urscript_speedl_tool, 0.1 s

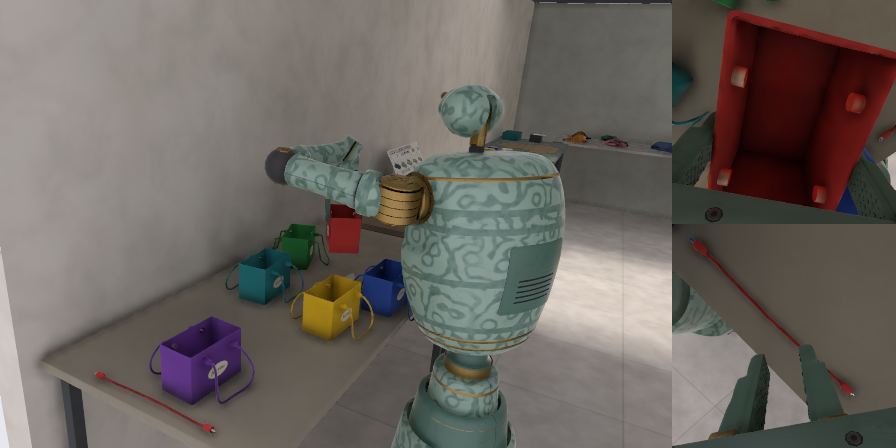R 341 526 1606, -15 99 -8, -52 -1 85, 26. L 52 472 1493, -1 100 -1, 100 1 9, 90. Base. Camera 688, 2 31 95, 100 -6 0

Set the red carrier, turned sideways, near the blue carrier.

speedl(in_tool([0.000, 0.000, 0.000, 0.00, 0.00, 0.00]), a=5) # right
rq_move(196) # right
speedl(in_tool([0.108, 0.266, 0.033, 0.00, 0.04, -0.57]), a=5) # left
rq_move(53) # left
set_base([0.000, 0.000, 0.00])
